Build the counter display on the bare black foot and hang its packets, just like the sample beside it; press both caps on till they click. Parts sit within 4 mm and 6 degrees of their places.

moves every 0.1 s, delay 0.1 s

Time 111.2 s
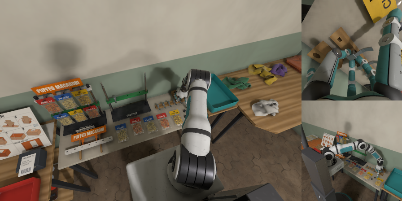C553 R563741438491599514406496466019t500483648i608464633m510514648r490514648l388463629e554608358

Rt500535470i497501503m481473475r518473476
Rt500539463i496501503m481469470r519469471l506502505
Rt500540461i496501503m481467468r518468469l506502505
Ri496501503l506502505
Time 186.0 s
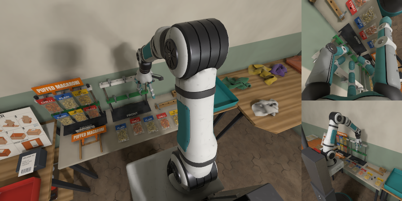C553 R493661397493599514406498465035t500473647i598468641m514520647r486520646l474491647e523539310

R527544509500500500500
R522546514
R518546516
R517546516
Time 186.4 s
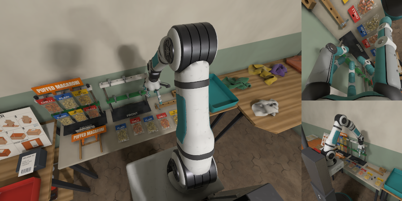C553 R503681402492599513406498465035t500473647i598468641m514520647r486520646l474491647e524547324

R517546516
R517547517500501501500
R517547517
R517547516
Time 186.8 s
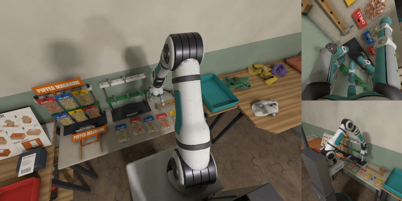C553 R509700409492599513406497466035t500473647i598468641m514520647r486520646l474491647e525557336

R516546516
R514544516
R510538513
R505531510501500501500
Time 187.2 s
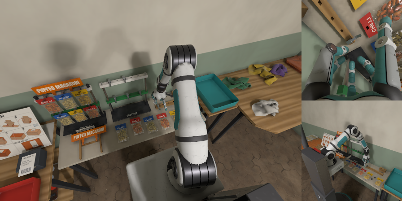C553 R515722417492599513406496466035t500473647i598468641m514520647r486520646l474491647e527576350

R502522507
R500514504
R499506501
hold
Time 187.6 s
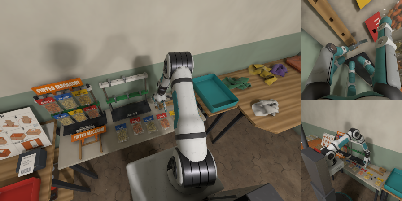C553 R515729419491599513406496465035t500473647i598468641m514520647r486520646l474491647e527583353

hold
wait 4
R500500500
hold
R500499499
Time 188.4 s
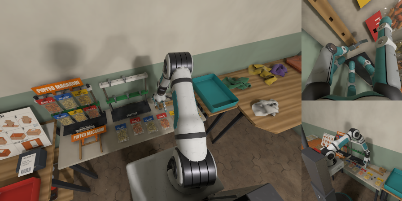C553 R515729419491599514406496465035t500473647i598468641m514520647r486520646l474491647e527583353

hold
hold
Ri515495488l436479498
Rt500505498i514495489m497496498r502496498l414472484
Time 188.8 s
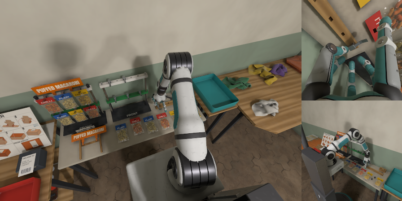C553 R515729419491599514406496465035t500473647i598468641m514520647r486520646l473491647e527583353

Rt500501500i513496489m501500500r500500501l423475479
Rt500503499i506498495m499498499r502498499
Rt500508497i500501500m496494497r504494497l492497493
Rt500500501i501500499m501501501r499501501l494498494
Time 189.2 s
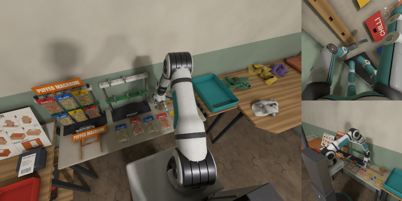C553 R515729419491599514406496465030t500476646i612463630m513518646r487518646l392465633e527583353

Rr498503501l497499498
R500505500l494498495
R499514501i504498496
R499520502
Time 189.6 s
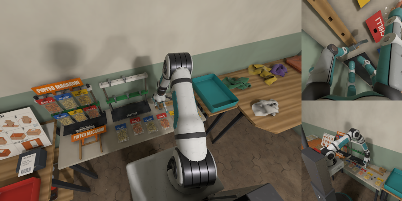C553 R515732420491599513406496465032t500476647i611464631m514519647r486520646l388463630e527586355

R500521502500501500500i503499497
R500518501i501500499
R500513500l498500498
R500508500
